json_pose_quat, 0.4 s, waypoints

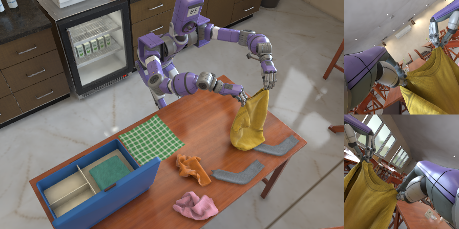R 754 -105 359, 52 35 -78, 64 44 63, 0, tips 14 42 125, 22 51 126, 5 46 124, -13 47 122. L 754 64 360, 53 -36 -77, -63 44 -64, 0, tips 15 -41 125, 21 -53 126, 3 -49 126, -13 -47 121. Base. Camera 1343 -1045 1486, -49 41 -77, 61 79 3
{"right": {"position": [0.754, -0.105, 0.359], "rotation": [0.158, 0.437, 0.835, 0.295], "gripper": 0.000, "thumb": [0.014, 0.042, 0.125], "index": [0.022, 0.051, 0.126], "middle": [0.005, 0.046, 0.124], "ring": [-0.013, 0.047, 0.122]}, "left": {"position": [0.754, 0.064, 0.360], "rotation": [0.160, -0.437, 0.833, -0.298], "gripper": 0.000, "thumb": [0.015, -0.041, 0.125], "index": [0.021, -0.053, 0.126], "middle": [0.003, -0.049, 0.126], "ring": [-0.013, -0.047, 0.121]}, "base": [0.000, 0.000, 0.000]}

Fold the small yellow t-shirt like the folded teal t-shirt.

{"right": {"position": [0.713, -0.106, 0.317], "rotation": [0.121, 0.395, 0.874, 0.255], "thumb": [0.019, 0.075, 0.108], "index": [0.019, 0.029, 0.115], "middle": [0.005, 0.038, 0.120]}, "left": {"position": [0.712, 0.064, 0.319], "rotation": [0.126, -0.395, 0.872, -0.259], "thumb": [0.019, -0.077, 0.108], "index": [0.019, -0.030, 0.116], "middle": [0.005, -0.039, 0.120], "ring": [-0.013, -0.047, 0.122]}}
